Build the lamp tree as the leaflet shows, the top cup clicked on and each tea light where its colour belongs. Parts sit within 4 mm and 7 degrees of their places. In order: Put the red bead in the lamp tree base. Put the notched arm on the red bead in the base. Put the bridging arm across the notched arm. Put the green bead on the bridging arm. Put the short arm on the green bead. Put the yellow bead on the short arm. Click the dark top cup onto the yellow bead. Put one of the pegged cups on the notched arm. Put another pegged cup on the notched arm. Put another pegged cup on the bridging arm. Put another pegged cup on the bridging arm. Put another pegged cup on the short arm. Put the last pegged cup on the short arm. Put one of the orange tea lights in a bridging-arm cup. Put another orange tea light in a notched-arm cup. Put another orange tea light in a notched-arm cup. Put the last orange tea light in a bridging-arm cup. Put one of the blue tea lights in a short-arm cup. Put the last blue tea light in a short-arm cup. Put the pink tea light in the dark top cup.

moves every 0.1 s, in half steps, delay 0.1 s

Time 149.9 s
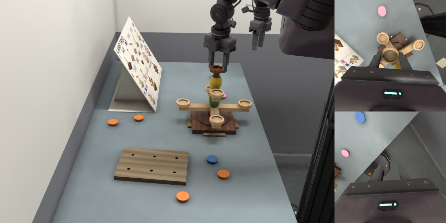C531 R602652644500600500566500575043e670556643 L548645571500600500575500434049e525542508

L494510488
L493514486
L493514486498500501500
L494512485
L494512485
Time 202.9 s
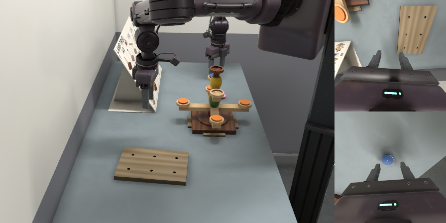C531 R558683648501600499578500562058e620575658 L485650512500600501482501402051e505551447

L492508468498492501500e510512485
L497504486500496500500
hold
hold
hold
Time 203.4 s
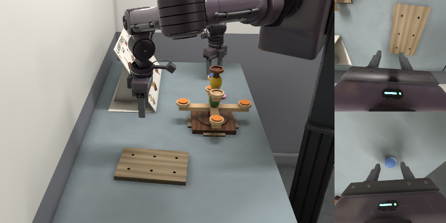C531 R556684648500600500578500563058e619575658 L482652504500600501489501401051e509555441

hold
hold
hold
L504498503
R503498501
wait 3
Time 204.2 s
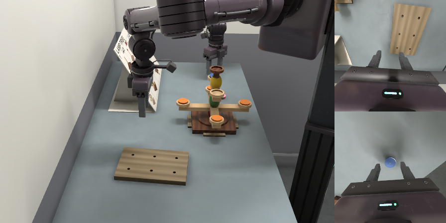C531 R556684649500600500578500563058e619575658 L482652505500600500489500401051e508555441

R504514498
R504528498
R504528500
R503520501500500500476
R502510499
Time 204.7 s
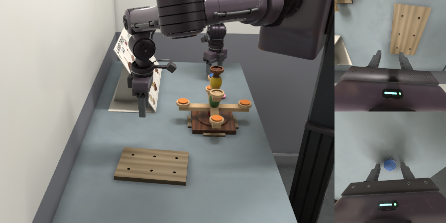C531 R556689649500600500578500563058e617577657 L482652505500600500489500401051e508555441

hold
R502500499
hold
R502500499500500500495
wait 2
R502496499
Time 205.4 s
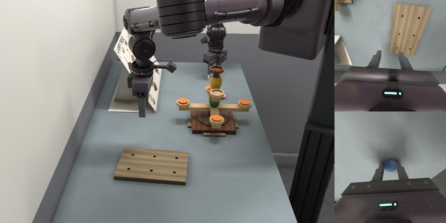C531 R556690649500600500578500563036e617578657 L482652505500600500489500401051e508555441

R502476499e499484503
R502450495
R501420479
R498398462
R496392441
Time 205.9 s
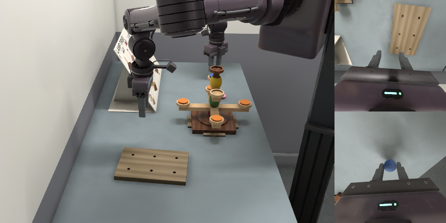C531 R556677646500600500578500563036e620573658 L482652505500600500489500401051e508554441

R495400421
R493410409e464462501
R491418401500500500500e443438498
R490424395e428422488
R491430392e418416477
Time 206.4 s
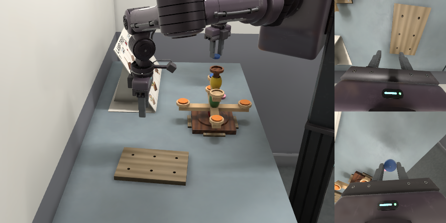C531 R553652623499600500578500563036e615562659 L482652505500600500489500401051e508555441

R492436389e411412463
R492440387e411414452
R492444385e414428443
R492448385e418450439
R492452382e422450428
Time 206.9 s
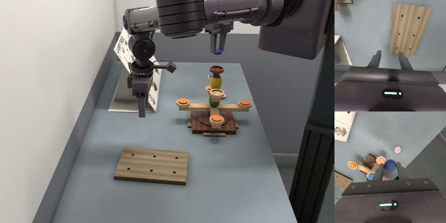C531 R550635592500600501578500563036e592539649 L482652505500600500489500401051e508555441

R491456380e425452417
R491462379e427466412
R491472379
R491486376
R491502380
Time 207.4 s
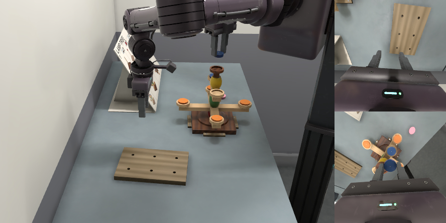C531 R546625559500600501578500563036e571529626 L482652504500600500489501401051e508554441

R493532395
R495558417
R499570451
R500566478
R502550495
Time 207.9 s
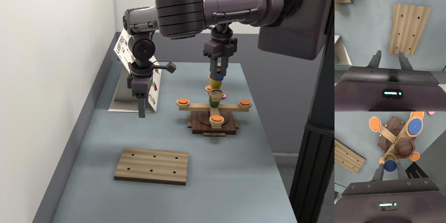C531 R544638536500600501578499563036e556536603 L482652504500600501489501401051e508554441

R503534501
R504516503
R503504501
hold
hold
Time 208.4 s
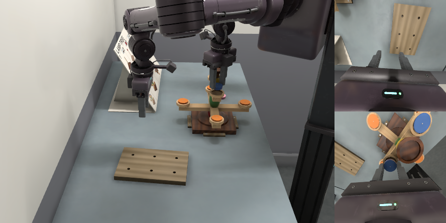C531 R544644536500600500578500563036e554541601 L482652505500600500489501401051e508554441

hold
hold
R504498503
hold
R504498503
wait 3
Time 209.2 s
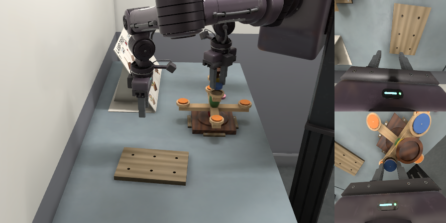C531 R544644536500600500578500563036e554541601 L482652505500600500489501401051e508554441

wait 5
R504510500
R504520498
R504516498
R504510500
R503508501
